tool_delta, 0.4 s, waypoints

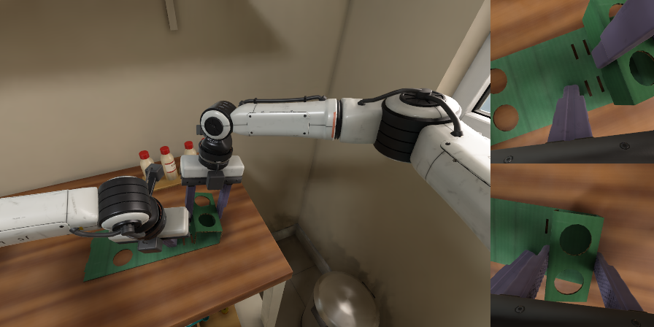R -103 446 359, -22 97 -7, 93 23 30, 64. L -176 473 301, -4 93 37, 99 0 11, 0. Base. Camera 1351, 0 62 78, 100 0 0

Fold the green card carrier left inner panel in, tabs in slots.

R501492515473500500498 L495500510500499500501 B500500500
